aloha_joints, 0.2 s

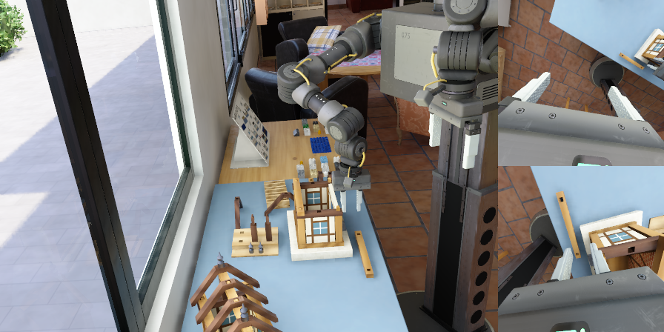R joints 77 -1 -113 100 -70 -16 -49, 378 -14 187, -1 -1 -100, 87 -49 0, 34. L joints 143 51 -133 116 -78 29 131, 441 400 540, 0 0 -100, -26 -97 0, 110. Torso joints 925. Base. Camera 1201 1052 978, -38 -82 -42, -89 45 -10
[2.495, 0.886, -2.317, 2.016, -1.366, 0.498, 2.279, 1.00, 1.351, -0.022, -1.976, 1.751, -1.220, -0.280, -0.859, 0.31, 0.925, 0.000, 0.000, 0.000]

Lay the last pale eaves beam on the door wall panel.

[2.495, 0.885, -2.317, 2.018, -1.366, 0.498, 2.281, 1.00, 1.252, -0.090, -2.025, 1.612, -1.162, -0.330, -0.922, 0.31, 0.925, 0.000, 0.000, 0.000]
